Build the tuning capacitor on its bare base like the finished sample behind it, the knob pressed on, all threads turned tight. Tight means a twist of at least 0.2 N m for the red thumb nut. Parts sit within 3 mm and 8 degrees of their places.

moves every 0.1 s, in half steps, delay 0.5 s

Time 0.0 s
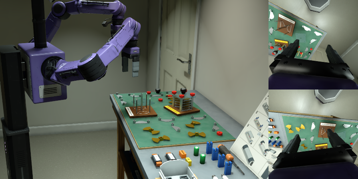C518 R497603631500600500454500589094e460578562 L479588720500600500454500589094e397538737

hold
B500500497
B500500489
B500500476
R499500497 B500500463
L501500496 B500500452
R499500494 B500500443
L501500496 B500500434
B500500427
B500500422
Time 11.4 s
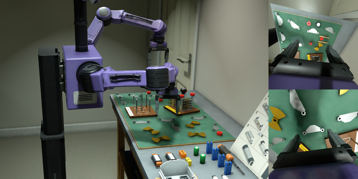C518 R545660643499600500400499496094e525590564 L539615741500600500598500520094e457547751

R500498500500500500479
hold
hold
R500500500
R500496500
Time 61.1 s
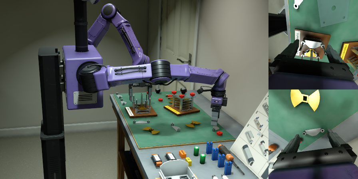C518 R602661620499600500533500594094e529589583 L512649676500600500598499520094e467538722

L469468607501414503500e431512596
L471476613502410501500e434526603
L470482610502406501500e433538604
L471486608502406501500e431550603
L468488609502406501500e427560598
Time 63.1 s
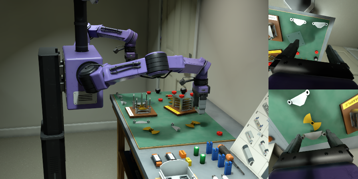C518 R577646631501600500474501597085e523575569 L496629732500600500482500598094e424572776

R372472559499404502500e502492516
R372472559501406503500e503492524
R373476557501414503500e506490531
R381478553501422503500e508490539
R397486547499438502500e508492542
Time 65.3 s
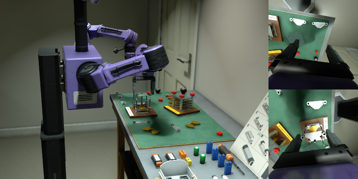C518 R515639659500600500402500480085e523572576 L496629732500600500482500598094e424572776

hold
hold
R500522500
R500544500
R500558500
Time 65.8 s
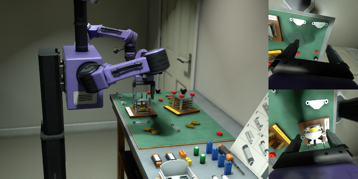C518 R515645659500600500402500479085e525575577 L496629732500600500482500598094e424572776

R500550500e510530507
R498532499
R498514499
hold
R500500500500500500510
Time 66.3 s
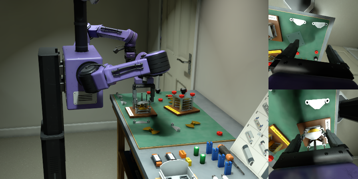C518 R515651659500600500402500480085e526577578 L496629732500600500482500598094e424572776

hold
hold
hold
hold
hold
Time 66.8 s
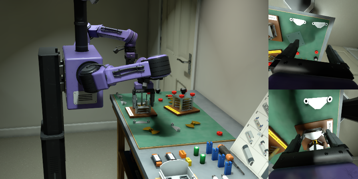C518 R515655659500600500402500480086e527580578 L496629732500600500482500598094e424572776

R500478500
R500454500
R500426500e487462491
R501414496e484460487
R503424481500494500500
R508448460500488500500
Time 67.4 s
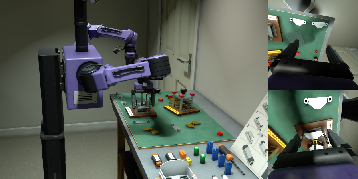C518 R515654659500600500402500480094e526580578 L496629732500600500482500598094e424572776

R512480428499480502500
R515506402499474502500e477530401
R518526380500466500500e466550379
R520538369498460499460e454562371
R519544366498456499460e438566372
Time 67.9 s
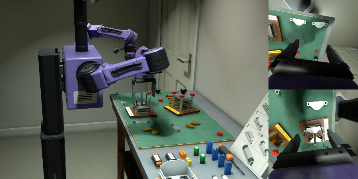C518 R516639656501600500403501477094e523572573 L496629733500600500482500598094e424572776

R520548369497456501460e425564378
R519550378497460501484e417562390
R517548389497466501500
R513544412498476499500
R509538439498484499500
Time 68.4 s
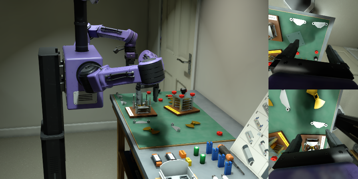C518 R520643632500600501412501453054e515582548 L496629732500600499482501598094e424572776

R505526467
hold
hold
hold
hold
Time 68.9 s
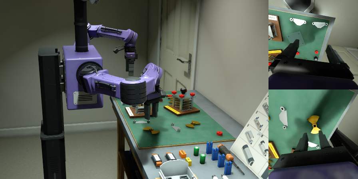C518 R523653609500600501425501434038e498593529 L496629732500600500482500598094e424572776

R500524500500498500500
R499546502
R499560502
R500552500
R500534500
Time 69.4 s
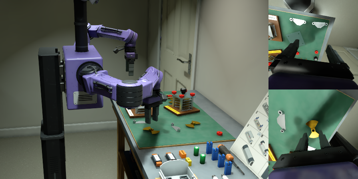C518 R523655608500600500426500433038e497594528 L496629732500600500482500598094e424572776

hold
hold
hold
R500500500500502500469
hold
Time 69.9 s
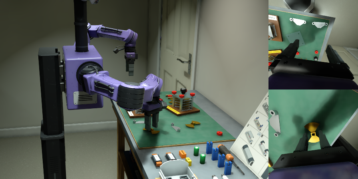C518 R523665608500600500427500432038e498596529 L496629732500600500482500598094e424572776

hold
hold
R500496500
R500478500
R499458502
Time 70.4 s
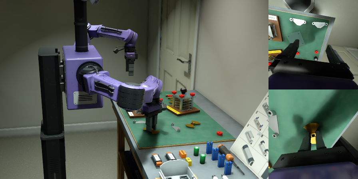C518 R523665608500600500426500432015e498597529 L496629732500600500482500598094e424572776

R497438512500502500500
R496428528500508500500
R492428559500516500500e548466539
R487434588500522500500e571456567
R482442610499528502500e586450591
R479446621500532500500
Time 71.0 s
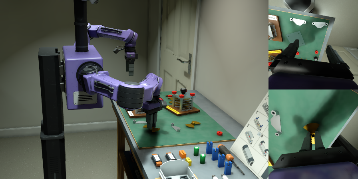C518 R523659608500600500426500433015e498595529 L496629732500600500482500598094e424572776

R478450627502536501500
R478454627503536499500e558438625
R478458630502536501500e547442628
R479462628503534499500e534450629
R481466622503530499500e522454623
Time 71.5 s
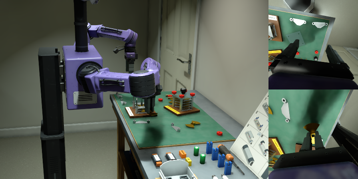C518 R520645627500600499416500446015e513585544 L496629732500600500482500598094e424572776

R482472610503526499500e510464610
R484482588502520501500
R489494563502514501500
R496500535
hold
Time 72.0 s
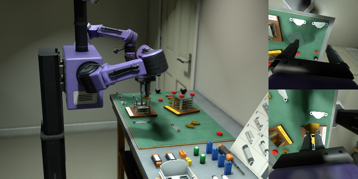C518 R516636654500600499405500470015e523572572 L496629733500600500482500598094e424572776

hold
hold
hold
R500506500
R501510498
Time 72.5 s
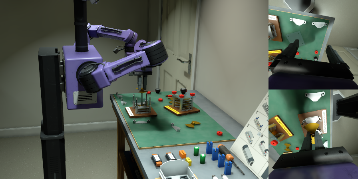C518 R513634668500600499402500479015e523568585 L496629733500600500482500598094e424572776

R501516498
R501516498
R500516500
R500518500
R500530500e508520503
R500546500e511528505
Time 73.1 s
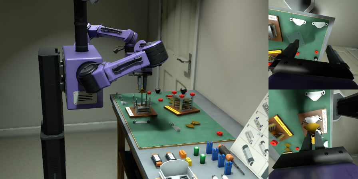C518 R513635668500600500402500479015e523569585 L496629733500600500482500598094e424572776

R500562500e514536507
R500572500e513536509
R500566500e512536508
R500552500e509530504
R500528500
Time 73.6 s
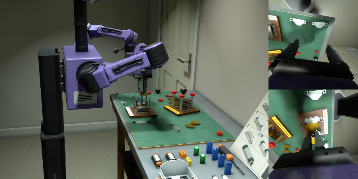C518 R514640668500600500402500479015e525572586 L496629733500600500482500598094e424572776

hold
R498502499
R498500499500498500515
hold
hold
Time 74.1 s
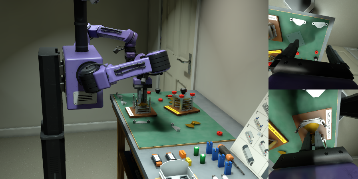C518 R513653668500600500402500479015e527579587 L496629733500600500482500598094e424572776

hold
hold
hold
R500476500
R500450500
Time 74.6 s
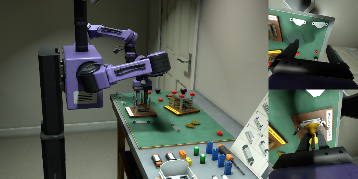C518 R513654668500600500402500479030e527579587 L496629732500600500482500598094e424572776

R502418501e485456490
R499406497e483452486
R499412490500502500500e483458479
R498436474e485468468
R498478448500506500500e489488447
R499514422500508500500e492508425
R498548398498510499500e492526403
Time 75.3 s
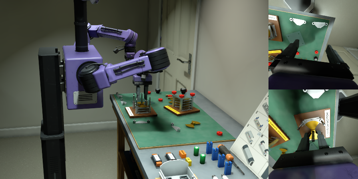C518 R513643668500600500402500479030e525573586 L496629732500600500482500598094e424572776

R496566384500512500540e486542392
R496576384499512502540e480548390
R493576395499510502540e475550401
R496566420497508501525e479544423
R496552445498506499500e483534453
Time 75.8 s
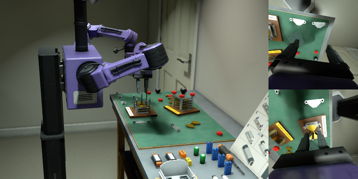C518 R513638656500600500401500483030e522571573 L496629733500600499482501598094e424572776

R499532473
hold
hold
hold
hold
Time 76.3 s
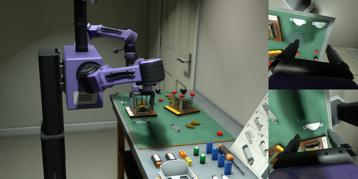C518 R512653635500600500400500490094e518581553 L496629732500600500482500598094e424572776

R500522500
R500546500
R500560500
R501554498500502500500
R501534498
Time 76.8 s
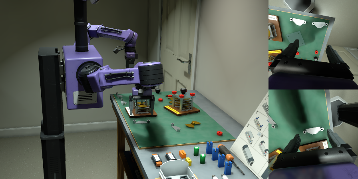C518 R512655634500600500400500491094e518582552 L496629732500600500482500598094e424572776

hold
hold
hold
R500500500500500500479
hold
